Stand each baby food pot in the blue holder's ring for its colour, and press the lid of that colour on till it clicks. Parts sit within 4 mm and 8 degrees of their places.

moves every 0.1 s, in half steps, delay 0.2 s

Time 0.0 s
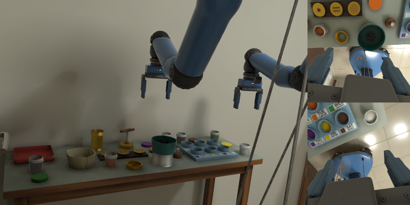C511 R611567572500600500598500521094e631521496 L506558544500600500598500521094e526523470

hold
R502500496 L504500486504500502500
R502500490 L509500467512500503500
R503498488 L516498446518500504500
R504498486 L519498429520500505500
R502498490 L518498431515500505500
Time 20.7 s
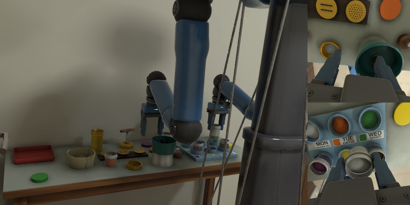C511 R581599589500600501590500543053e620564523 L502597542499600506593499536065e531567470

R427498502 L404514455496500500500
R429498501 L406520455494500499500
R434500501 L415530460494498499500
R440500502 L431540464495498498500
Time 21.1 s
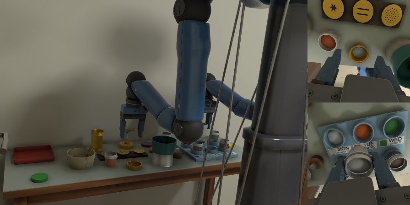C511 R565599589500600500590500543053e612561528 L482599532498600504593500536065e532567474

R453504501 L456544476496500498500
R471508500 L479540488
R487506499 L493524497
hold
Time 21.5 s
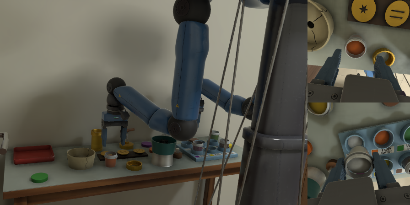C511 R552600589500600500590500543053e605558532 L467607525500600500593499537065e529567478

L500500500
hold
R500504500 L500504500
R500528500 L500522500
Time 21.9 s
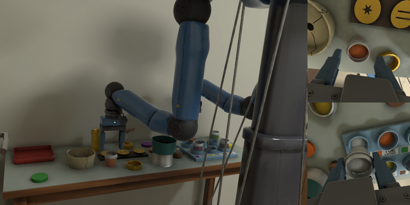C511 R550600589500600500590500543053e604557532 L466610525500600500593500537065e529567478

R502554501 L500542500
R502558501 L500544500
R500548500 L500534500500500500482
R500536500 L500522500
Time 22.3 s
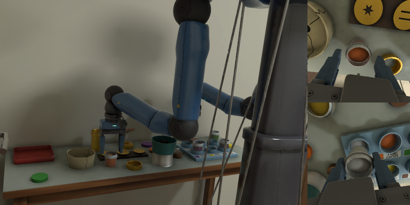C511 R550607589500600500590500543053e604558532 L466615525500600500593500537065e530567478

R501524498500500500513 L500512500
R501512498
R500506500 L501500498
hold
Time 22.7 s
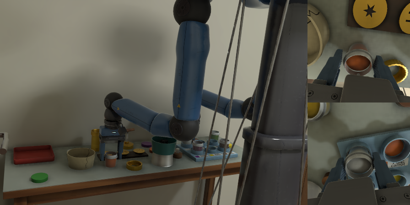C511 R550615590500600500590500543053e605558531 L466620525500600500593500537054e530567477

hold
L500500500500500500494
hold
hold
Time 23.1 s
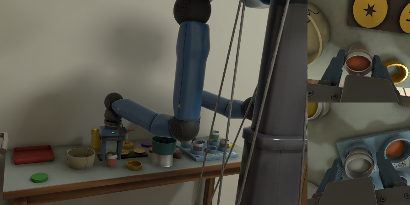C511 R550616589500600500590500543066e605558531 L466620525500600500593500537052e530567477

hold
R501486498 L501474503
R500470500 L506446505
R502456501 L521422516
R505452504 L538412528
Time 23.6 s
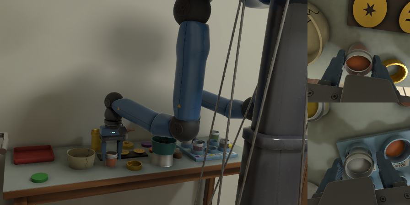C511 R550615589500600500590500543066e605558531 L466618525500600500593500537052e530567477

R519466517 L555418543506500505500
R533486534 L568432553513500510500
R539496540 L578448560514500508500
R541498540 L585462565514500504500
